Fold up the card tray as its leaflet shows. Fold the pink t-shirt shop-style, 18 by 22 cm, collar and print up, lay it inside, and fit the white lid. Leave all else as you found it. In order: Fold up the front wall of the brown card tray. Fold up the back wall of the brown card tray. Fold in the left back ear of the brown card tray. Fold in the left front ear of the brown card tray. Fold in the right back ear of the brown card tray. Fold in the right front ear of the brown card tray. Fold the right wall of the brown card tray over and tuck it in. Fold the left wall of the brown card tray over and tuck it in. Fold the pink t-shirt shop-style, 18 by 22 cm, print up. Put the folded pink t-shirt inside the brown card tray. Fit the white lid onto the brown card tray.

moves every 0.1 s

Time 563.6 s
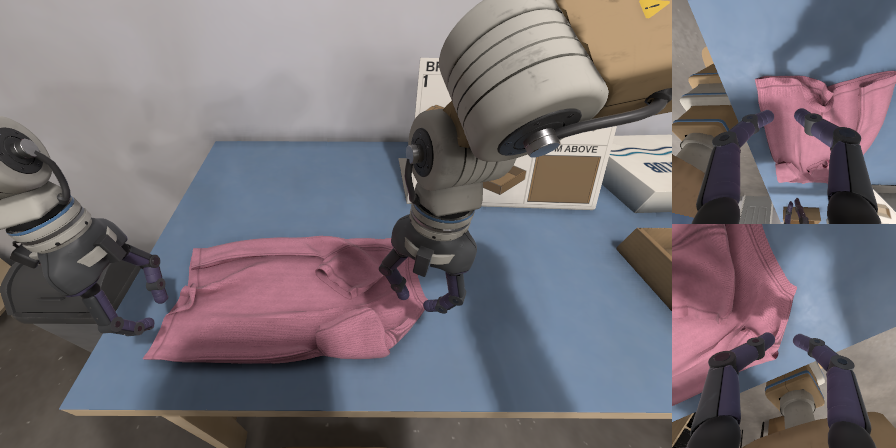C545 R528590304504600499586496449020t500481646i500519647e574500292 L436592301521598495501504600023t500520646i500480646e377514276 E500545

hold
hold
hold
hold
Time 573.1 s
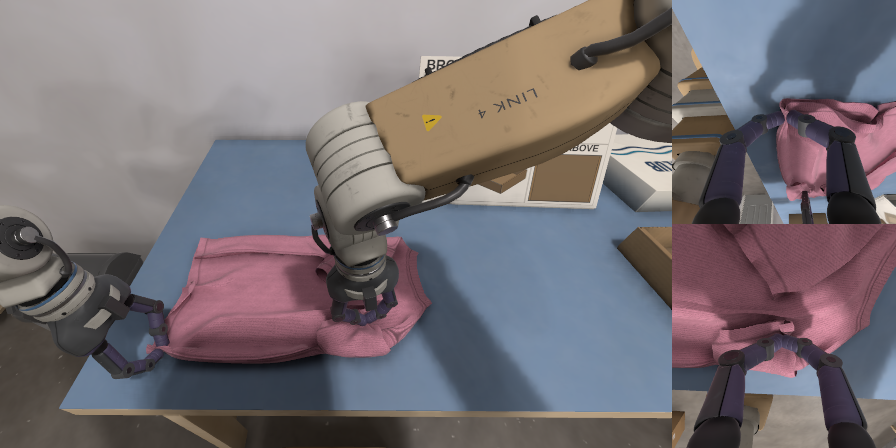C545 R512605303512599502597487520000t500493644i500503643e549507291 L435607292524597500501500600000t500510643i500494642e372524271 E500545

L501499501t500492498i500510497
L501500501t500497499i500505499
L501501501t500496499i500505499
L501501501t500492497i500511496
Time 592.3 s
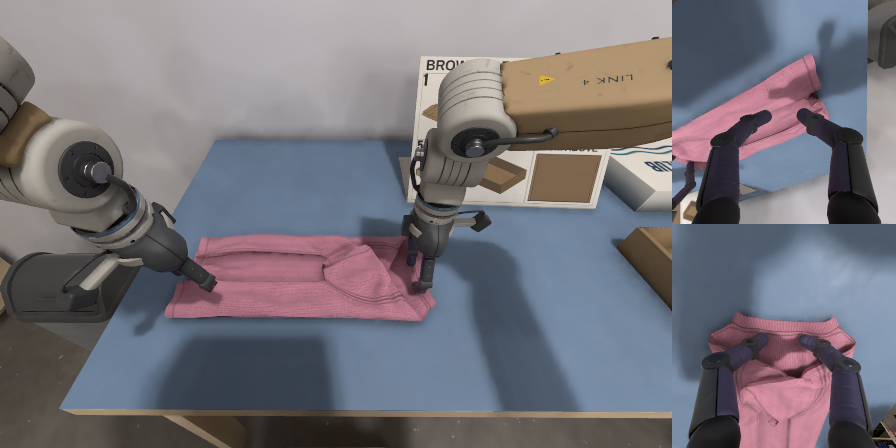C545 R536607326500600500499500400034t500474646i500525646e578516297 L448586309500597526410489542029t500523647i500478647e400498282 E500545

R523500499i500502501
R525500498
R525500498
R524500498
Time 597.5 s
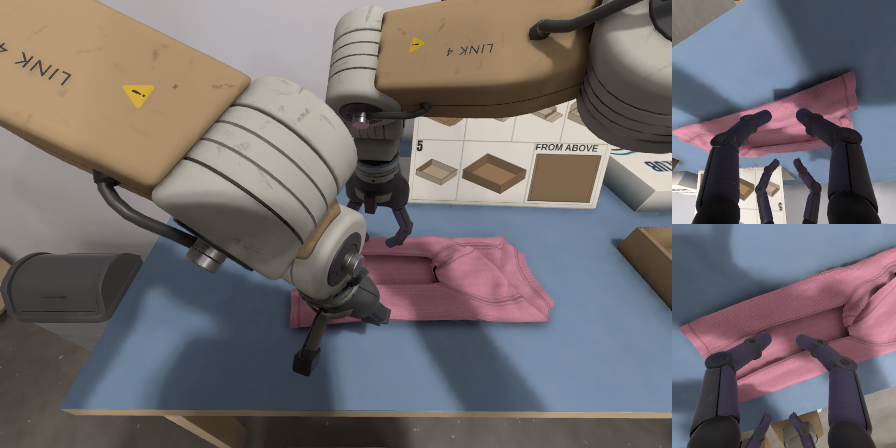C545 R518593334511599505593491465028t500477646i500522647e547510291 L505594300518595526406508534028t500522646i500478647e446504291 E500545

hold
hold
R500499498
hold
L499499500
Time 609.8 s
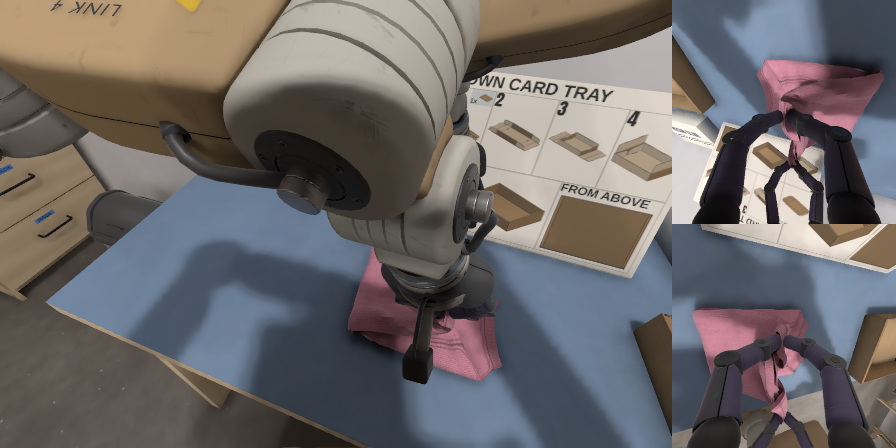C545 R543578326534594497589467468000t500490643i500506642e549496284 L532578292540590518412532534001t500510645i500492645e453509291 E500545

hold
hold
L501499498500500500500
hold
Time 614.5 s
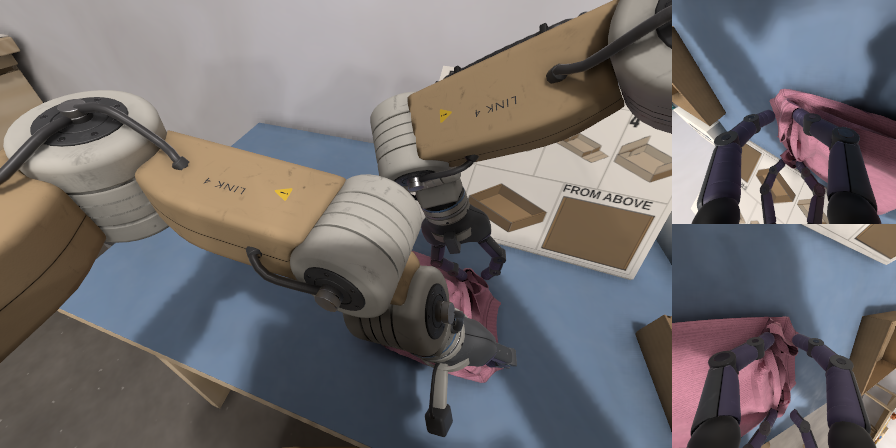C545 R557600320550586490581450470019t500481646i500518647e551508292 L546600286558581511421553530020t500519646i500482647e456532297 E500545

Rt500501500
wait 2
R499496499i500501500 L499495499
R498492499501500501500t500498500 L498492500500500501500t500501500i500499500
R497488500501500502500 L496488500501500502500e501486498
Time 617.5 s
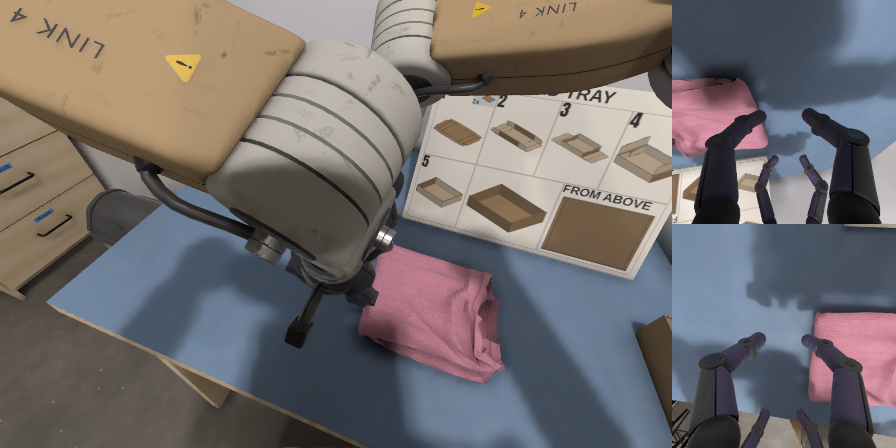C545 R509589337490599513593514465041t500470646i500529647e557505292 L498589306499594533407487535041t500529646i500471647e452500287 E500545

hold
hold
hold
B499497500
B496488500
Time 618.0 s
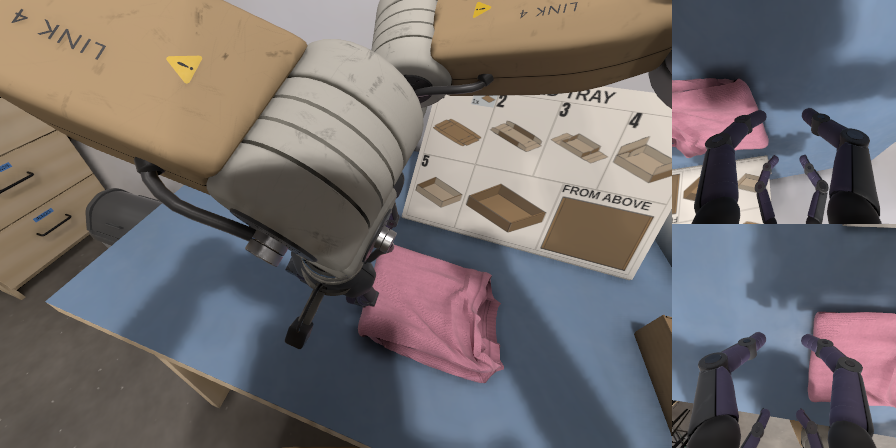C545 R510589337490599513593514465041t500470646i500529647e557505292 L499589305499594533407487535041t500529646i500471647e452500287 E500545

B491477500
R503498498 B487466500
B484457500
B481450501
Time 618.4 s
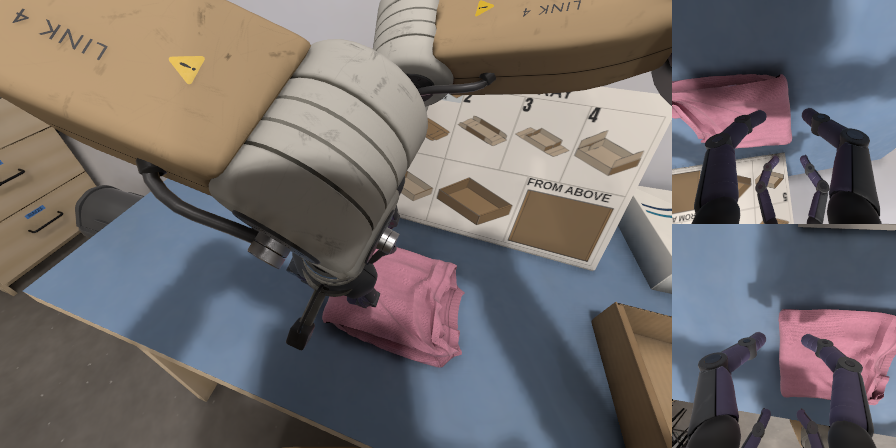C545 R510589337490599513593514465041t500470646i500529647e555505293 L499589305499594533407487535041t500529646i500471647e450500287 E500545

L500499500 B480446501
B480446500
B481448500
B482452500
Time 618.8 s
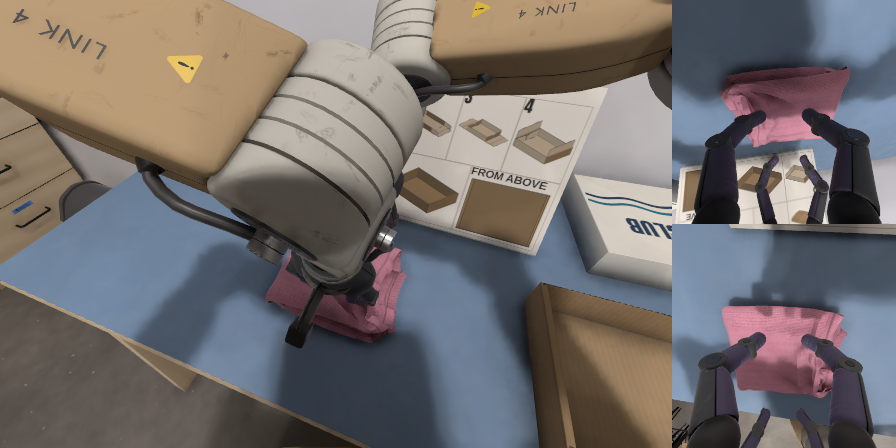C545 R509589338490599513593514465041t500470646i500529647e554505293 L498589306499594533407487535041t500529646i500471647e449500288 E500545

B485461500
B489471500
B493483500
hold
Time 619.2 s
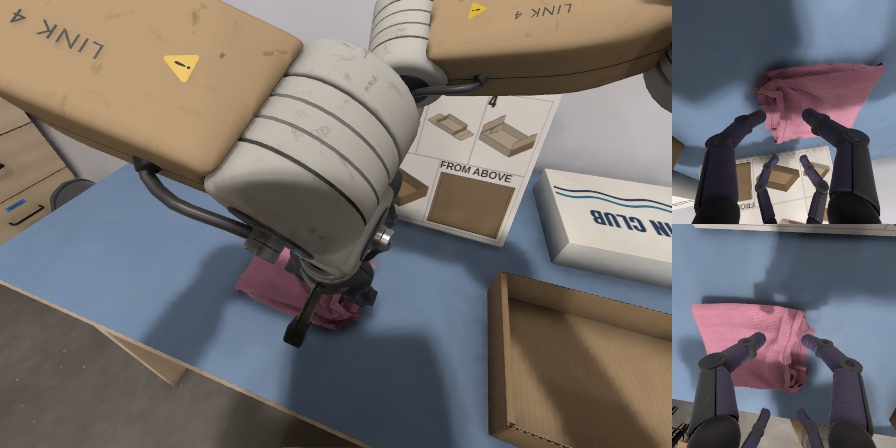C545 R509589338490599513593514465041t500470646i500529647e555505292 L498589306499594533407486535041t500529646i500471647e450500287 E500545

hold
hold
hold
hold
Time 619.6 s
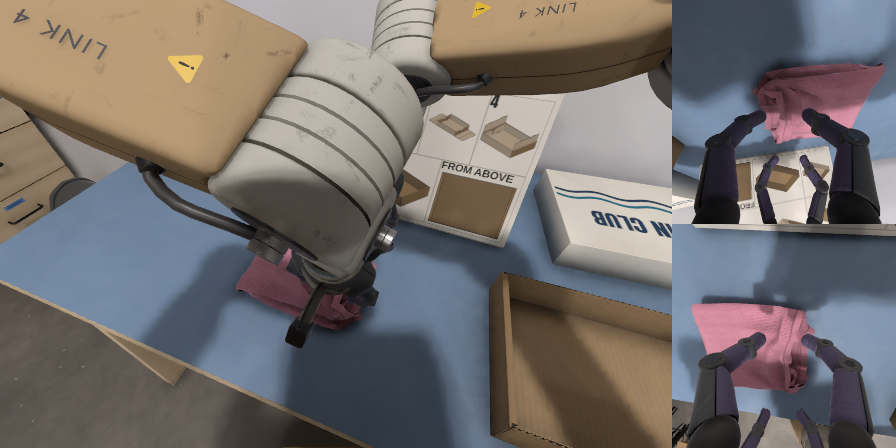C545 R509589338490599513593514465041t500470646i500529647e557505292 L498589306499594533407487535041t500529646i500471647e452500287 E500545

hold
hold
R500501499t500499500i500501500 L500501499t500501500i500499500
R500504499t500497500i500503500 L500504498500501500500t500504500i500496500
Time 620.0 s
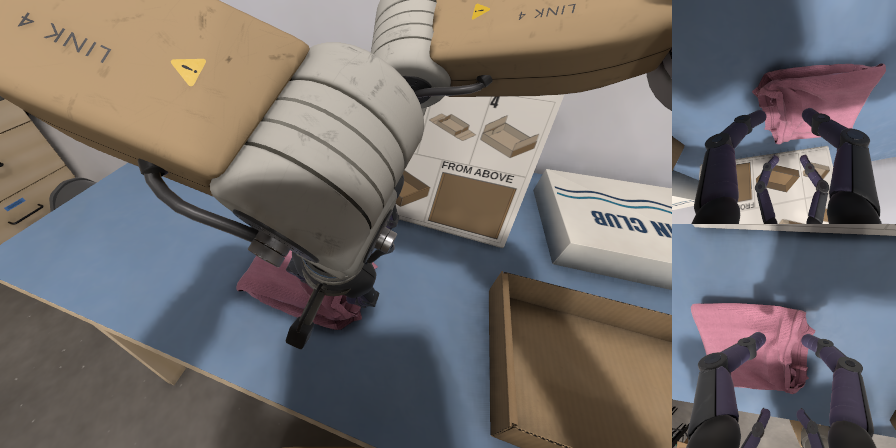C545 R509589338490599513593514465042t500470646i500529647e557505292 L499589306499594533407487535042t500530646i500471647e452500287 E500545

R501508500 L500508498500502500500
R501510500t500496500i500504500 L501510498500503499500t500504500i500495500
R501510501500500499500 L501511498500503499500t500503500
R500511501t500497500i500504500 L500511498500502499500t500504500i500496500
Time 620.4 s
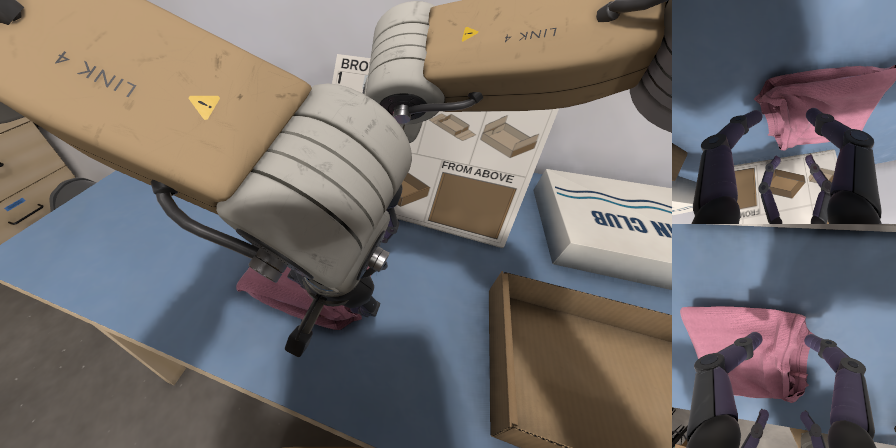C545 R510594338491599513593513465050t500466646i500533647e556508293 L499594305501594533409487539052t500535646i500466647e452503288 E500545

R500511500t500498500 L500511497500502500500
R501510500500500500500 L501510498500503500500i500497500
R501510499 L501510498t500501500
R500509499 L500509499e499511506
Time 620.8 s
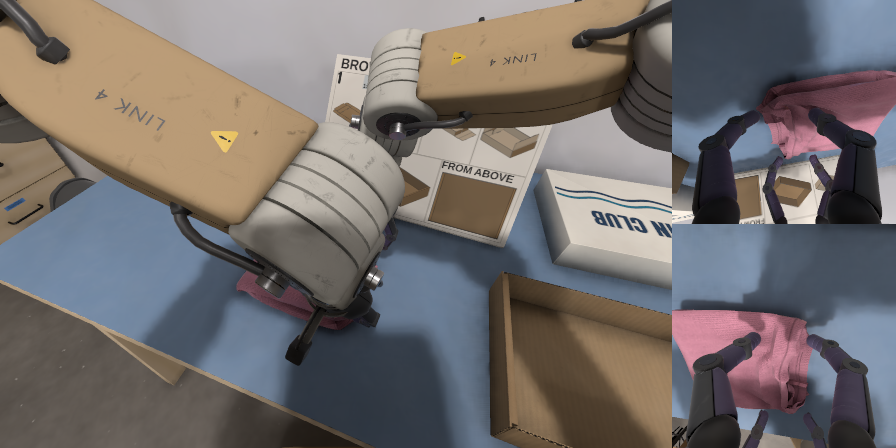C545 R510599339491599513593513465054t500464646i500535647e556511294 L499599305502594533410488541057t500537646i500463647e453506290 E500545

R500508499 L499508499
R500508499t500499500 L500508499t500501500
R500508499 L500508499
R500508499 L500508499
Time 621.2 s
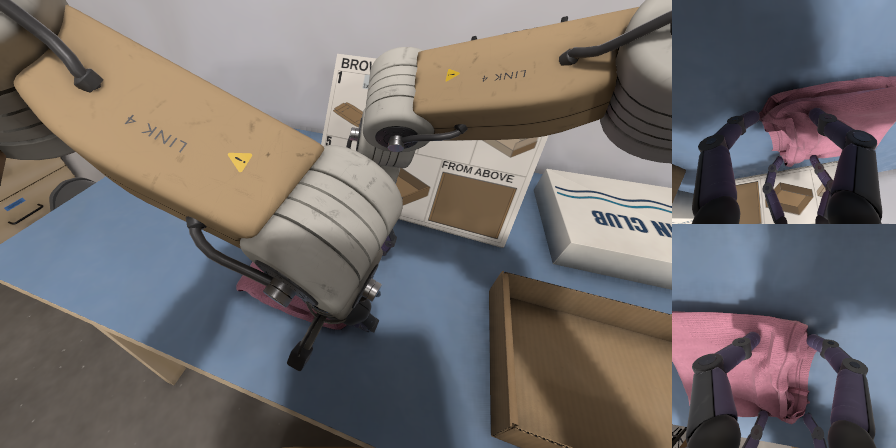C545 R510603339491599513593513465054t500464646i500535647e556513295 L499603305502595533410488541058t500538646i500463647e454510291 E500545

R500506499 L500506499
R500504499 L500504499
hold
L499500498
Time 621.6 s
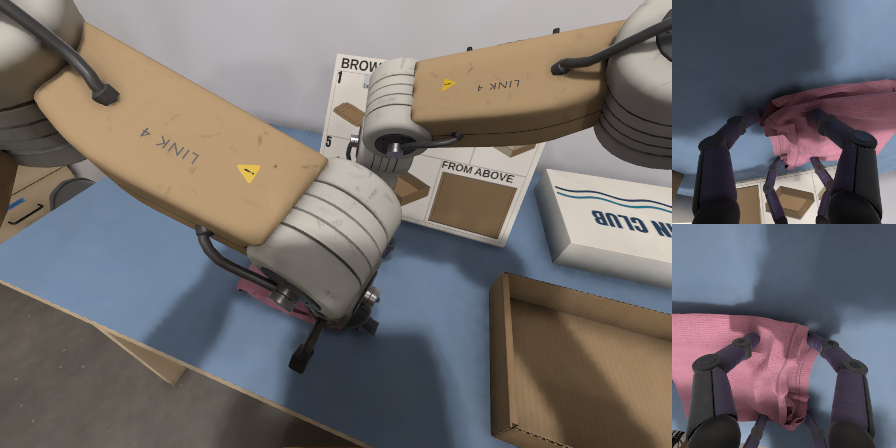C545 R510605339491599513593513465055t500464646i500535647e556515296 L500605305502594533410488541059t500538646i500463647e455511292 E500545

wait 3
R500499498
R500500499 L500500500
R500501499
R500502499 L500501500
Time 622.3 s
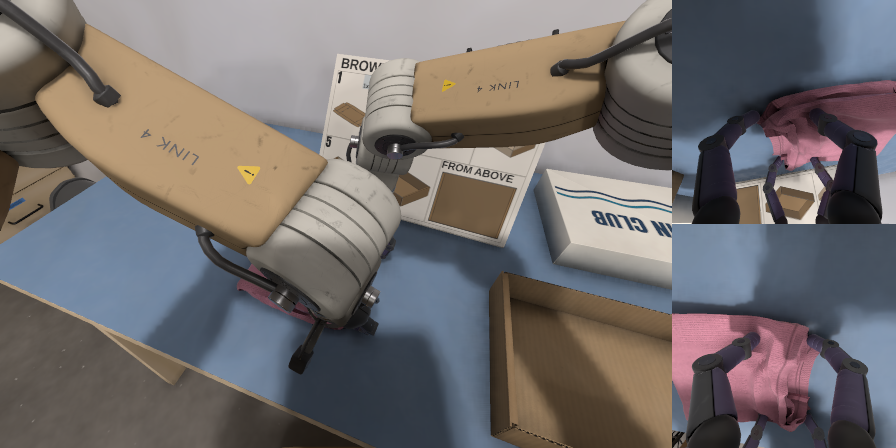C545 R510605339491599513593513465054t500464646i500535647e556515296 L499605305502594533410488541058t500538646i500463647e455512292 E500545

R500503499i500501500 Li500499500
hold
R499501499i500502500 Li500498500
L499501500
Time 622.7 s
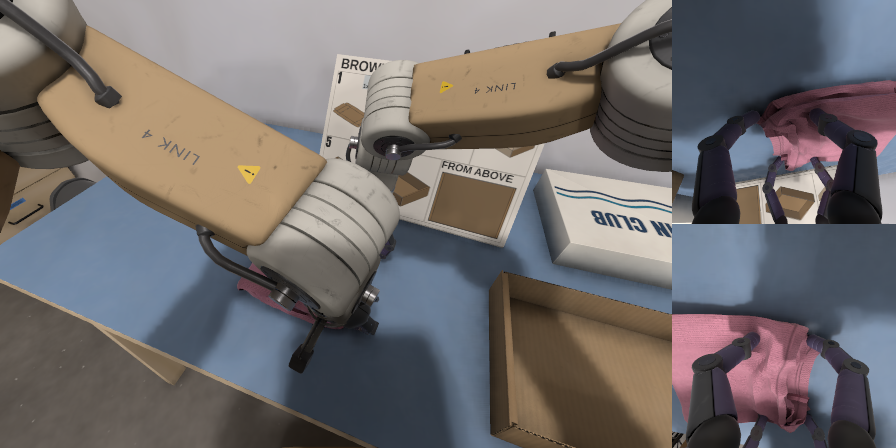C545 R510606339491599513593513465055t500463646i500535646e555515296 L500606305502595533410488541058t500538646i500463646e454512292 E500545

R500502499 Li500498500
Ri500502501
Li500498501
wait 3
R500501499500500500500i500503502 L500501499500500500500
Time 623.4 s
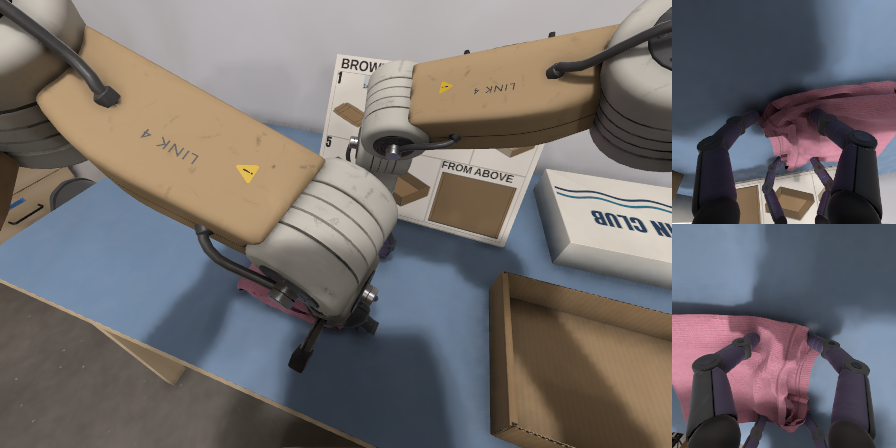C545 R510606339491599513593513465055t500463646i500535646e555516296 L499606305503595532410488541059t500538646i500463646e454512292 E500545

R499502499499500499500 L500501500500500498500i500497501
R499503499499500497500 L499502500499500497500
R499503499499500497500i500504501 L499502499499500497500
R500502499499500498500 L499502499499500497500
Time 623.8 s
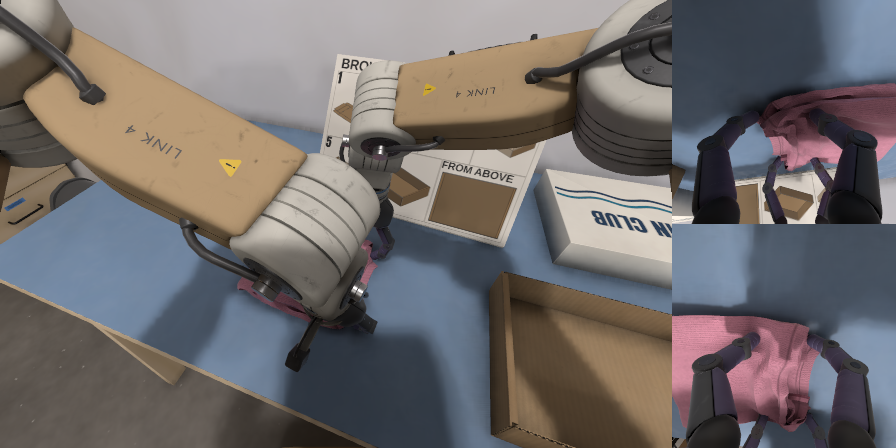C545 R510606339495599511593508465055t500464646i500535647e552516295 L499606305507595531409493541059t500538646i500463646e452512294 E500545

R500502498500500499500 L500501499
Ri500504501 Li500497501
R501502498 Lt500501500
hold
hold
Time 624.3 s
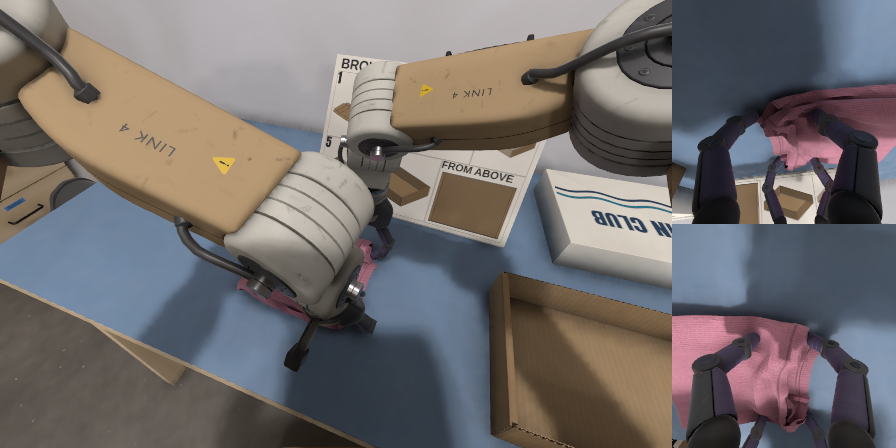C545 R510606339496599511593508465055t500464646i500535647e551516295 L499606305508595531409494541060t500539646i500462647e450513294 E500545

Ri500505501
Ri500502500 Li500499500
R500502499t500504499i500495499 L499502499t500496500i500506499
R499502499t500508499i500488498 Lt500491499i500513498
R498502499t500514497i500479495 L498501500t500484497i500523495
R498502499t500520495i500473492 L498501500500500500500t500480496i500526493
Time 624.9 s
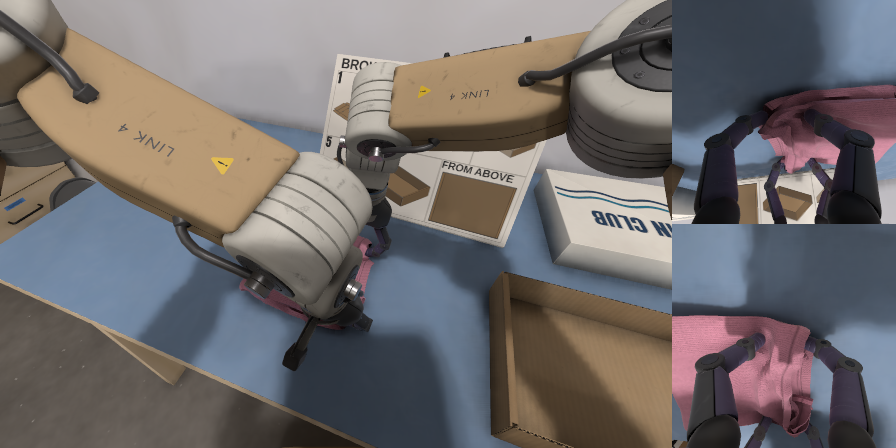C545 R509606340495599511593508465030t500473644i500520643e551517295 L499606306507595531409493541033t500528644i500479644e450513294 E500545

Rt500515497i500482495 Lt500488499i500512498
R499501498500500500500t500507499i500493499 L499501499t500497501i500499502
R499501498t500500501i500502502 L498501499t500503502i500492504
R498501498t500495503i500510504 L498501499t500506502i500489503
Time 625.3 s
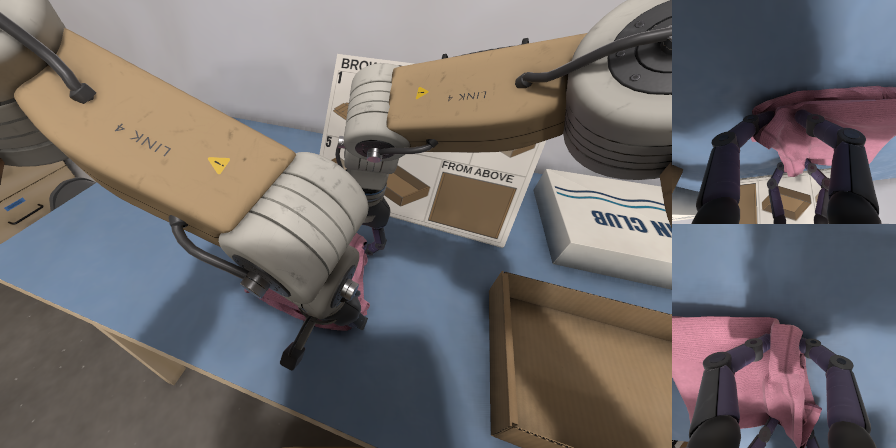C545 R509606340495599511593509464014t500481643i500513642e550517295 L498606306507595532409493541022t500521643i500482644e449513294 E500545

R498501499t500491504i500515505 L498501500500500501500t500509502i500488502
R498502499500499501500i500513504 L497501500t500507503i500492502
R498502499t500492503i500510503 Lt500506502i500495501
R498503499t500495502i500505501 L497502500i500498501
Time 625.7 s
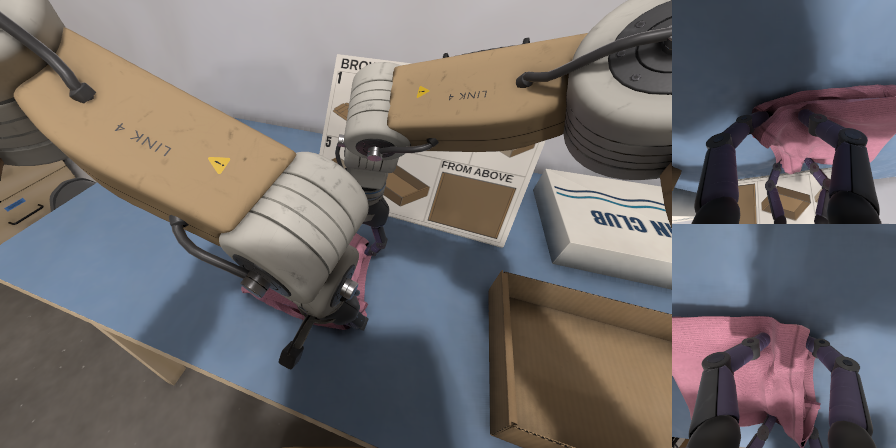C545 R508606340494599512593510465032t500475646i500524646e550517295 L497606306506595532409492541034t500525645i500474646e449512294 E500545

R497503499t500496502 L497502501t500499500i500506499
R497503499500500500500t500498501i500503501 L497502500500500501500t500493499i500513497
Rt500505499i500492499 L497501500t500487497i500522493
R498502498t500512496i500480494 L497501500t500484495i500525490
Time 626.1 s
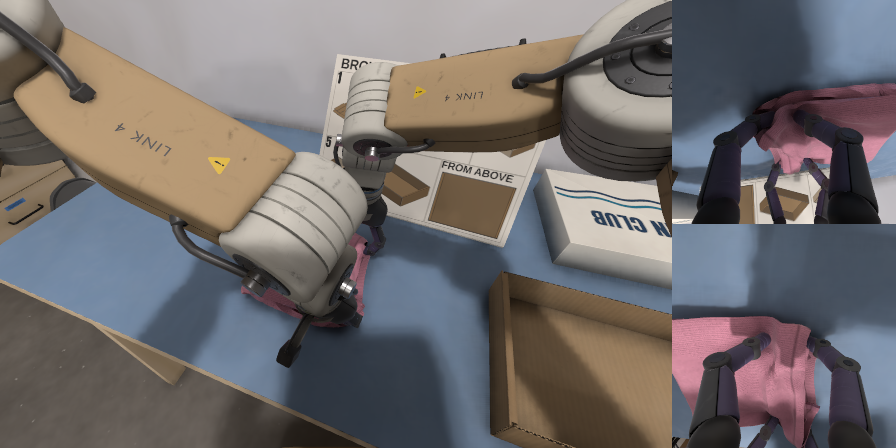C545 R507606341494599512593510465027t500477645i500522646e549517295 L496606307505595532409491541009t500516643i500490642e449512294 E500545

R498502498500500501500t500521492i500468487 Lt500488496i500516494
R498502498t500523490i500469484 L499501499500500500500t500493499i500506499
Rt500516494i500480491 L498501499500500501500t500497500i500502501
R499501499500500500500t500512496i500485494 Lt500502502i500495503
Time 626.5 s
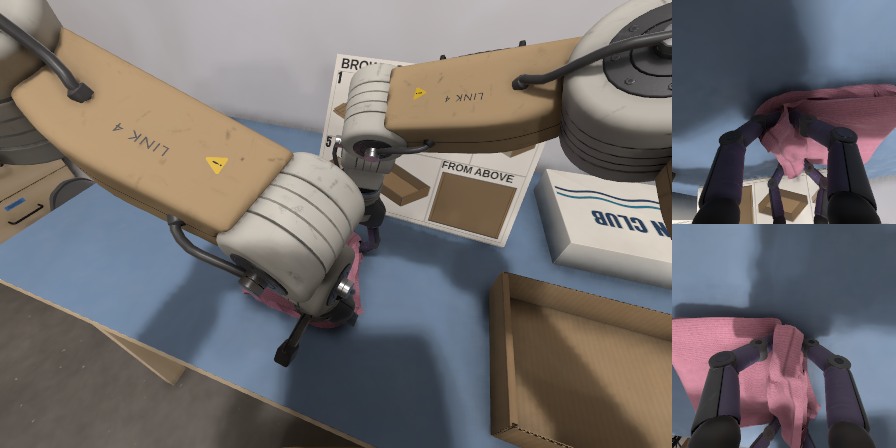C545 R506606341492599512593511465006t500487643i500510642e550517295 L496606307504594532409490541003t500512643i500492642e449512294 E500545

R499502499500500501500t500510497i500487495 L498501500500500501500t500506503i500490504
R498502499t500511496i500485494 L498501500t500507503i500493504
R498502499500500501500 L498502500500500501500t500505503i500493503
R498502499t500514495i500481492 L497502500500500501500t500503503i500498502
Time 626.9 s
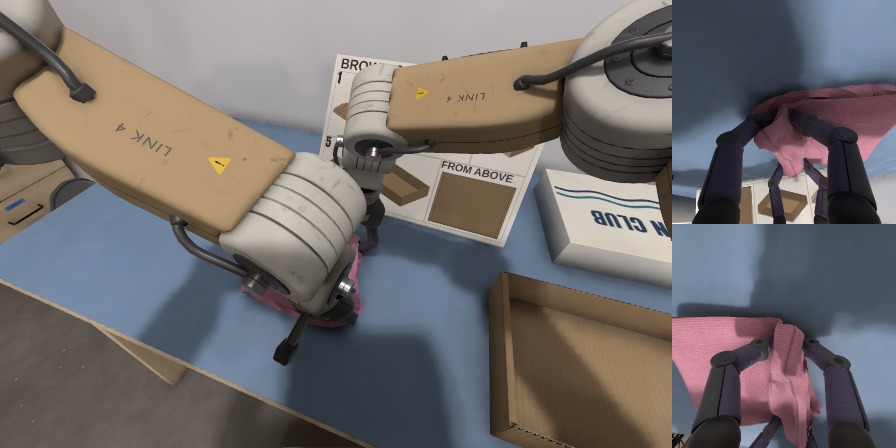C545 R505606341491599513593513465006t500487643i500510643e550518296 L495606307503594533410489541012t500513644i500485646e449512294 E500545

R498502499501500501500t500518492i500475487 L497501500500500501500t500499501i500507498
R497503499t500520490i500471484 L497502500500500502500t500492497i500518492
R497502499500500501500t500523488i500468481 L497502500501500502500t500485493i500528486
R498502499500500502500t500524487i500466479 L497501500t500484492i500527485
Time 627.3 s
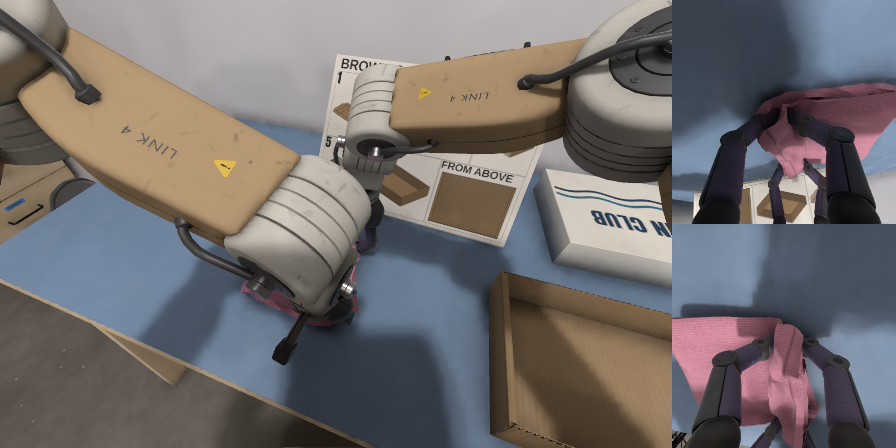C545 R505606341489598514592515465005t500488643i500510643e551518296 L494606308501594534410486541001t500510643i500492644e450512294 E500545

R498502499501500502500t500526485i500465477 L497501500501500502500t500482491i500528484
R498502499501500502500 L497501500t500480490i500531481
Ri500465477 L498501500500500502500t500476486i500535475
L498501500500500501500t500475485i500536474
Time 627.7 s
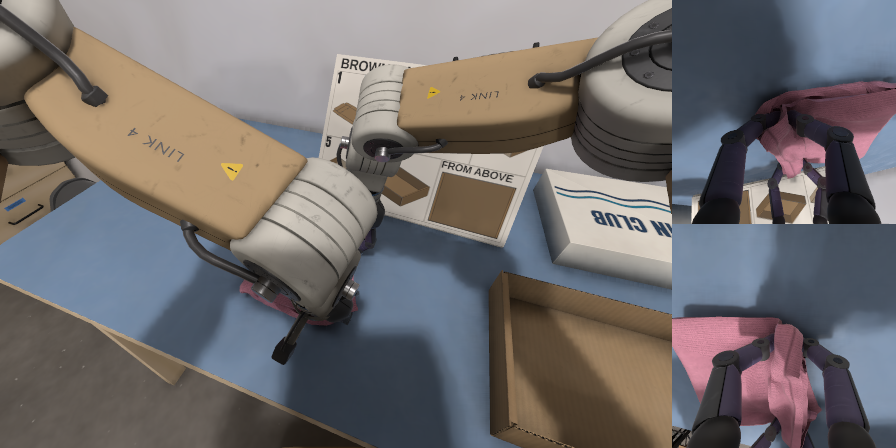C545 R504606342486598515592518465004t500488643i500509643e553518296 L494606308499594534410484541001t500509643i500492644e451512293 E500545

hold
L499501499i500537474
hold
L499502499
R499503498
L499501499
R499502498
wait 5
R499501499 L499500499
R499499499 L499498499
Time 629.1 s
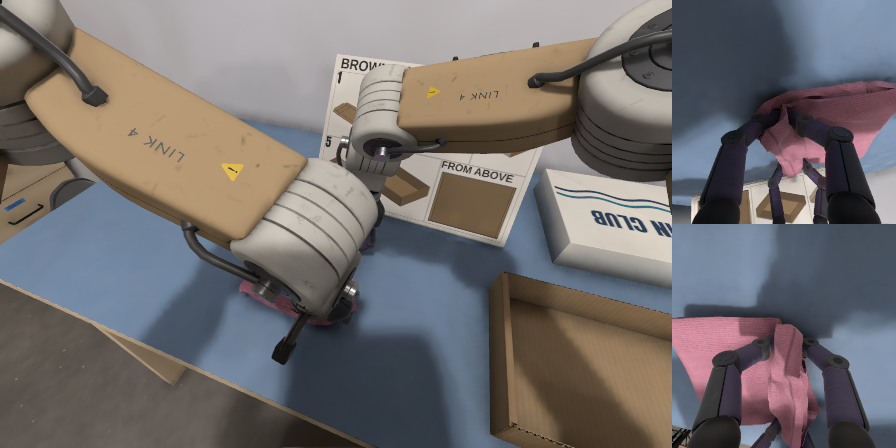C545 R504606342486598515592518465004t500488643i500509643e553518296 L493606308499594534410484541001t500509643i500492644e452512293 E500545

R500496498 L499496499
R500493498i500465477 L500493499
R501491498499500499500 L501492498501500501500
R501490498 L501491498e502489495
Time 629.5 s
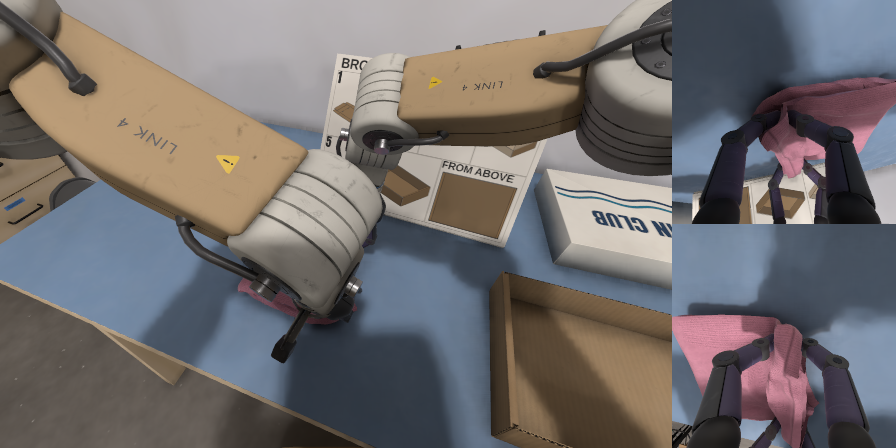C545 R505603341487598514592517465004t500488644i500509643e553516295 L494604307498594535410483541001t500509643i500492644e452510292 E500545

R502488498499499499500 L502488498500500499500e499484493
R504485497499499498500 L503485497499499498500e496486494
R505483497499500497500 L504483497499498497500
R505484497499501497500 L504484497499498497500
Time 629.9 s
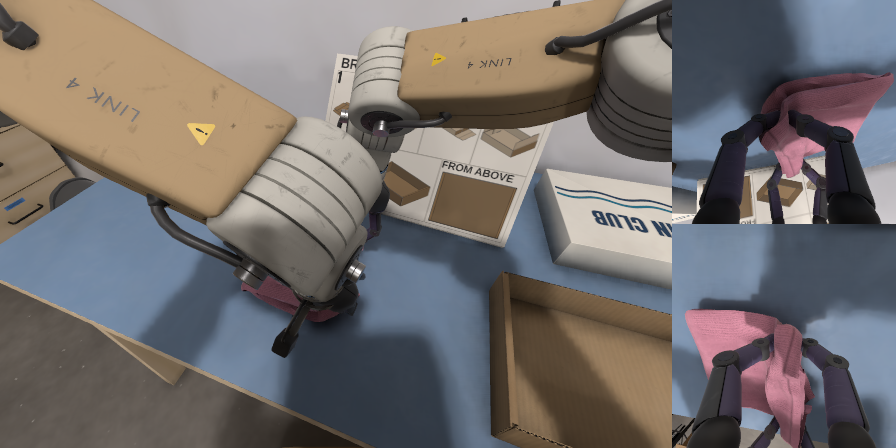C545 R506597341490599512593514465004t500488644i500509643e552512294 L495597307500594534409486539001t500509643i500492644e451504289 E500545

R504487498 L502487498
R503490498500500498500 L502490498499499499500
R502494498
hold
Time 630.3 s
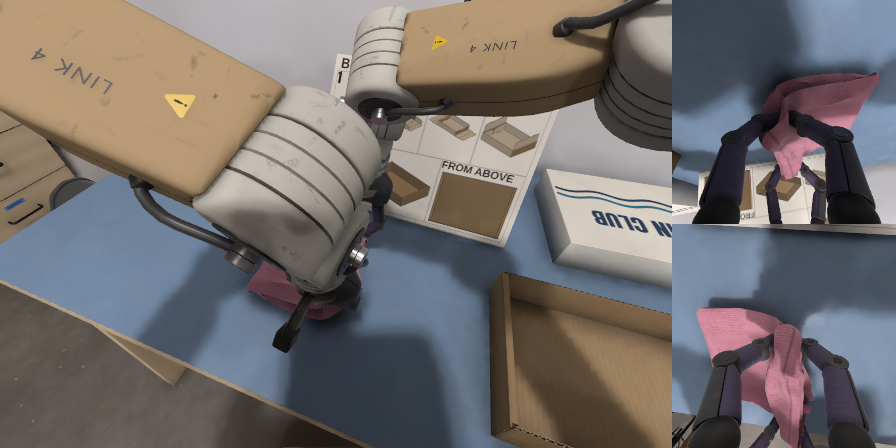C545 R507594340492599512593512465004t500488644i500509643e551510293 L496594306501594533408488538001t500509643i500492644e449502289 E500545

L500499499
hold
L500498499
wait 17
R500498498
R502496497 L501496498500500499500
R504492497499500499500 L503492497500499498500
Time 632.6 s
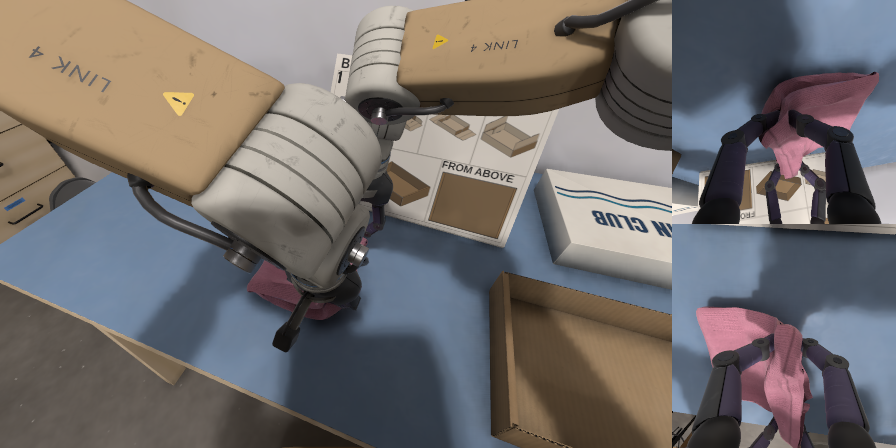C545 R507594340492599512593511465004t500488644i500509643e552510293 L496594306502594533408488539001t500509643i500492644e449502289 E500545

R506488496 L505488496499499496500
R507486494499500498500 L505486495498499495500
R508485493499500497500 L506485494498499495500
R508485494499500497500 L506485494498498495500
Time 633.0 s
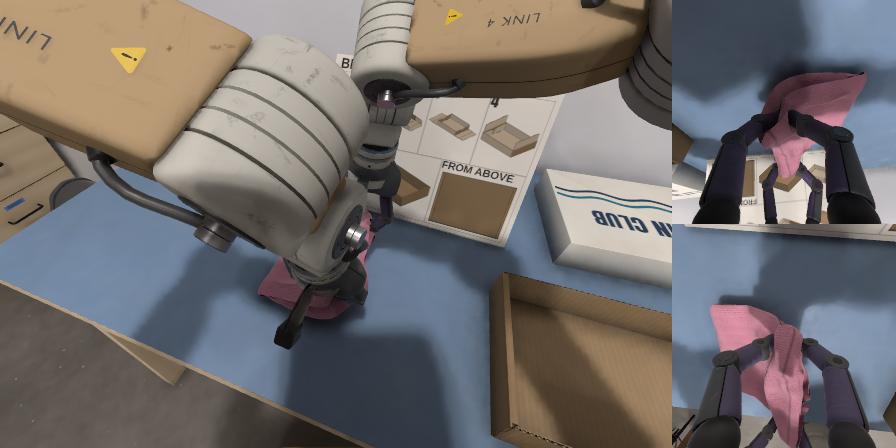C545 R510589338495599511593508465004t500488644i500509643e552506291 L499589305507595531407495537001t500509643i500492644e446500288 E500545

R508485494499500498500 L506485494498498495500
R508485494499500498500 L506485495498499496500
R508485493499500497500 L507485495498500495500
R508485494499500497500 L507485494498500495500
